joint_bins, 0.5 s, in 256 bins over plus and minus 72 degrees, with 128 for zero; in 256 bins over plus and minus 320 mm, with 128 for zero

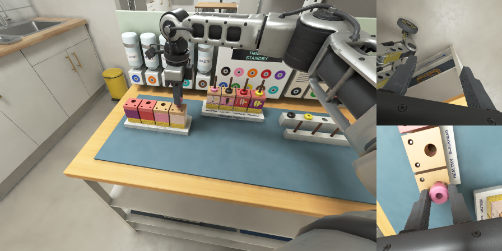R joints 97 28 -96 74 -83 88 -14, 536 -146 143, 1 1 -100, 87 -49 0, 27. L joints 90 112 -57 130 113 -115 -48, 200 420 255, 0 0 -100, 95 33 0, 64. Torso joints 420. Base. Head -20 45. Camera 116 -28 445, 67 -24 -71, -34 -94 0

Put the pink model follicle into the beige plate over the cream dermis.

124 128 127 128 126 124 128 39 128 128 128 128 128 128 128 149 128 128 128 128 128 128
